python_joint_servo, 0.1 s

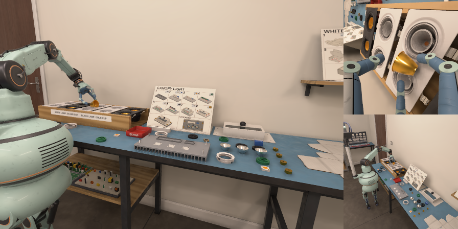R joints 66 60 56 -31 89 -44, 68 -584 949, -71 12 -69, 66 -21 -72, 71, tips 0 -44 146, 38 22 146, -38 22 146. Torso joints 273. Base. Camera -854 478 1150, 28 -93 -22, -96 -29 3
arm.servo_j([1.156, 1.039, 0.975, -0.538, 1.556, -0.777])
arm.gripper.move(0.071)
arm.move_thumb(0.000, -0.044, 0.146)
arm.move_index(0.038, 0.022, 0.146)
arm.move_middle(-0.038, 0.022, 0.146)
torso.move(0.273)
base.move(0.000, 0.000, 0.000)

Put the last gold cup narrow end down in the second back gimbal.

arm.servo_j([1.212, 0.968, 1.051, -0.410, 1.450, -0.776])
arm.gripper.move(0.072)
